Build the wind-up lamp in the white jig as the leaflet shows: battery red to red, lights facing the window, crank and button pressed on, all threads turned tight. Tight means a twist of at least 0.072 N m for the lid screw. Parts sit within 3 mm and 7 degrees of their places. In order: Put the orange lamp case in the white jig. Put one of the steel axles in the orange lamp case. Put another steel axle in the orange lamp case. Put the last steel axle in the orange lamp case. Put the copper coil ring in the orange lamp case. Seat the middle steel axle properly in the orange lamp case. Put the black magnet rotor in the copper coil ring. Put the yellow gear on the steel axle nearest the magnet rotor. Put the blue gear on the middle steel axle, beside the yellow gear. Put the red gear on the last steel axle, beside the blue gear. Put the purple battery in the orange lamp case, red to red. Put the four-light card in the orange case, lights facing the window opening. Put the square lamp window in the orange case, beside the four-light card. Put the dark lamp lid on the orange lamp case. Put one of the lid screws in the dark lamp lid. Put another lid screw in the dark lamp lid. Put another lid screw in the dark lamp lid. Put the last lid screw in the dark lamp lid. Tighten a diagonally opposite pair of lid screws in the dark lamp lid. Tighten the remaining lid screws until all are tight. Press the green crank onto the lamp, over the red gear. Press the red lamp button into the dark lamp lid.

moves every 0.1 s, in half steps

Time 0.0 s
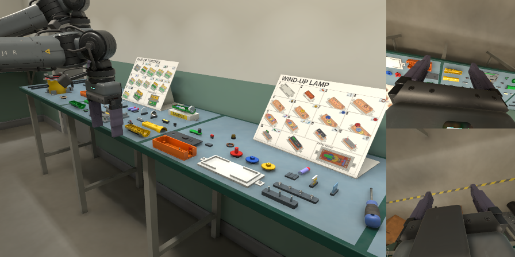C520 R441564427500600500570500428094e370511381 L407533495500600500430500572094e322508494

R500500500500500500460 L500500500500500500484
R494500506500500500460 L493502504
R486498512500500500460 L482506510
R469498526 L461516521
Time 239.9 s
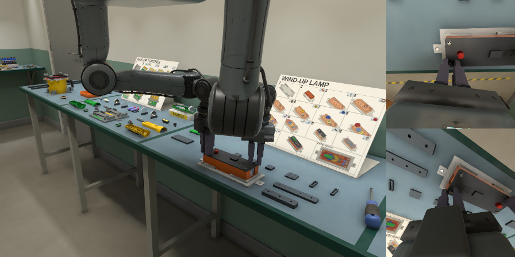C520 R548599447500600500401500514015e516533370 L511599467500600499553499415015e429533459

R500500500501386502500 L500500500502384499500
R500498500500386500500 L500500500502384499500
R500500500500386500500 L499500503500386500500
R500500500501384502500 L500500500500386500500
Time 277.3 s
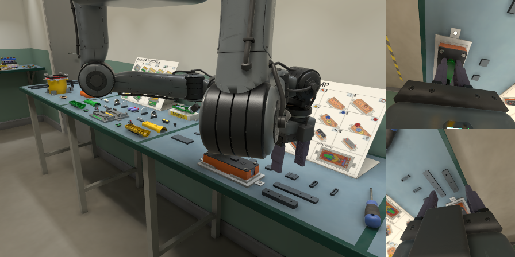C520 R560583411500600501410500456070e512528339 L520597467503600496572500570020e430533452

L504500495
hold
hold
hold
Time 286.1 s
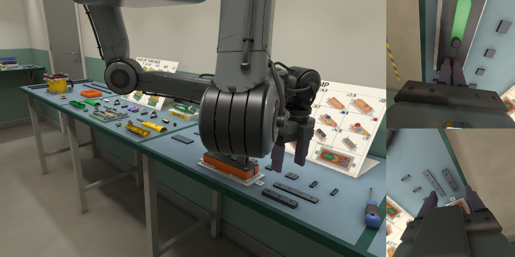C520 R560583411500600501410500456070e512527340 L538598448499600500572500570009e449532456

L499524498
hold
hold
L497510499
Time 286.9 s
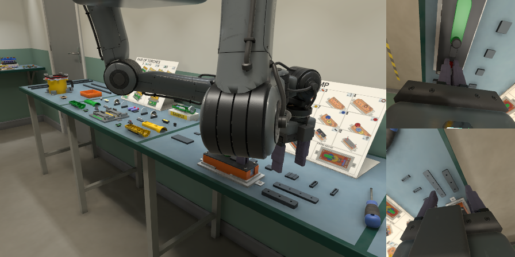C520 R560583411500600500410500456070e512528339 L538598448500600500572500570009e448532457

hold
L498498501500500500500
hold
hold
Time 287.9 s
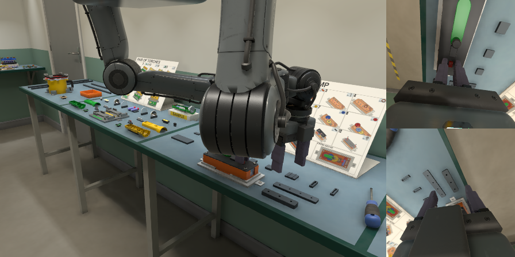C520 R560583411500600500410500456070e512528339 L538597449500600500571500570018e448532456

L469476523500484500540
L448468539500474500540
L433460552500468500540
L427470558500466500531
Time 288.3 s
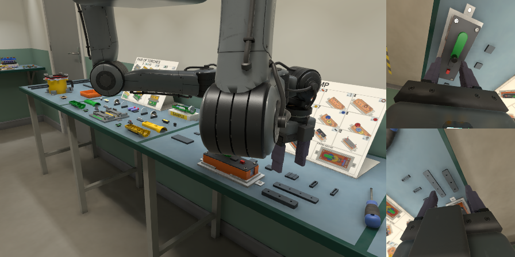C520 R560583411500600501410500456070e512528339 L529591455501600500560500580046e436533457

L427484558501466502500
L427490558501466502500
L427492558500466500500e434492499
L425492559500466500500
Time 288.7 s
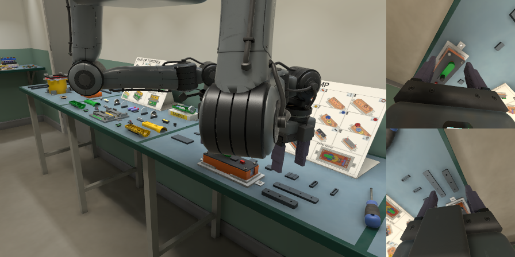C520 R560583411500600501410500456070e512528339 L511587470501600500534500594070e421532457

L425492559501466502500
L427492558501466502500
L428492557500466500500
L428492557500466500500
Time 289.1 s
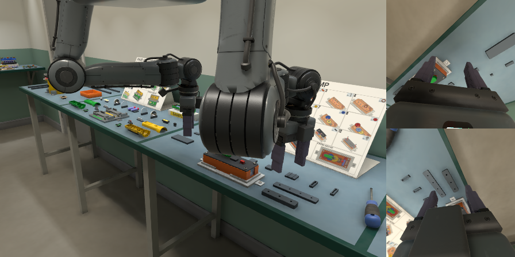C520 R560583411499600501410500456070e512528339 L494585483501600500508500600070e409529451

L428494557501466502500
L433494552501466502500
L442496545501468502500
L462500530500472500500
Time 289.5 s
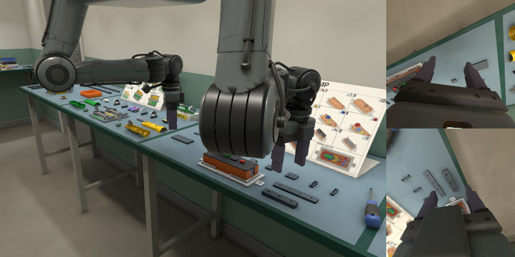C520 R560583411500600501410500456070e512528339 L479583494500600500482500598070e405527442

L480500518500480500500
L493500508501490502500
L497500504
hold
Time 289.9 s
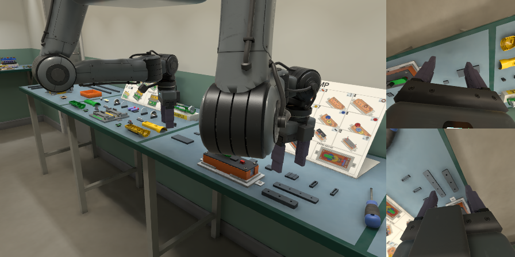C520 R560583411500600500410500456070e512528339 L476583497500600500472500596070e406527441

hold
hold
hold
hold
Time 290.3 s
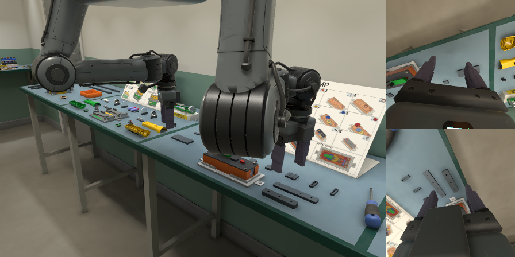C520 R560583411500600500410500456070e512528339 L476583497500600500472500596070e405527441

hold
hold
hold
hold
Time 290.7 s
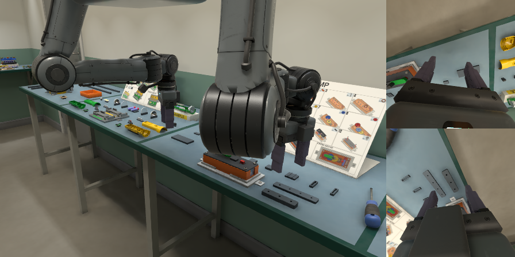C520 R560583411500600500410500456070e512528339 L476583496500600500472500596070e405527441

done
